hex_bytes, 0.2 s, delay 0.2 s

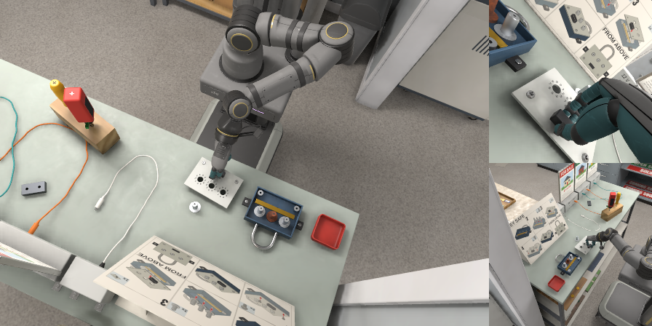R 18 956 363, -4 100 -9, -39 -10 -92, 9, tips 13 27 105, 16 48 106, 3 48 105. Base. Camera 990, 9 92 38, 100 -9 0

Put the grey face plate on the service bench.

8047F785481B8027DAFFF800800800800800800800800800800800800
